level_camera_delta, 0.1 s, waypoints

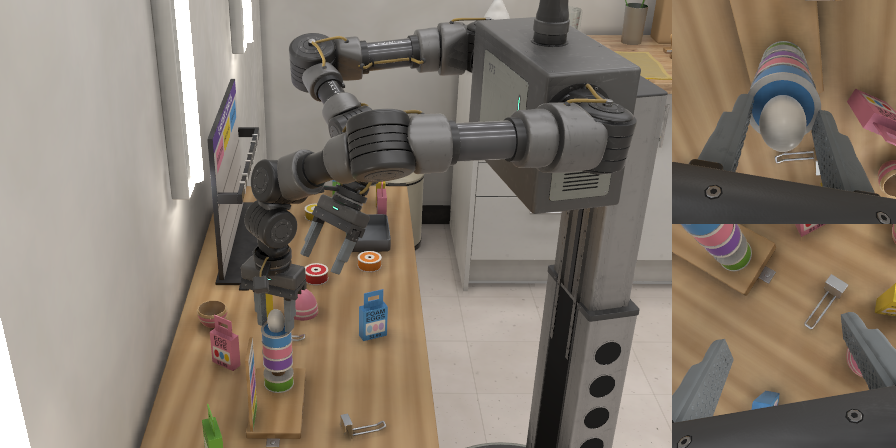R -35 894 1510, -41 83 -37, -66 0 75, 84. L -119 926 1338, 0 100 0, -92 0 40, 46. Camera 1089, 0 47 88, 100 1 0

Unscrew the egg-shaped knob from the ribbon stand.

R499499500501500500500 L501501499500499500472
